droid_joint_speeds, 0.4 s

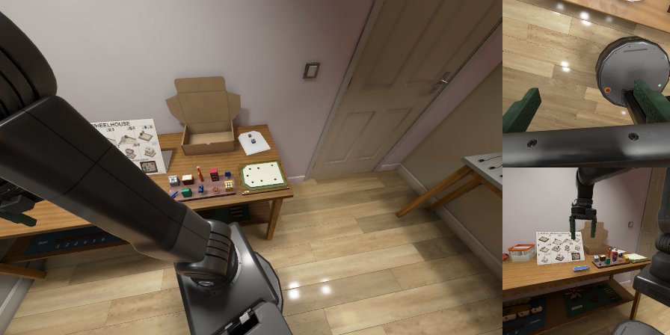R joints -56 22 88 0 69 57, 358 328 276, 0 0 -100, -1 -100 0, 110. Torso joints 478. Base. Camera -102 -37 716, 57 -33 -76, -50 -87 0

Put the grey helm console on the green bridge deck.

[0.40, -0.18, 0.41, 0.00, -0.23, -0.18, 0.00, 0.000, 0.000, 0.000, 0.000]
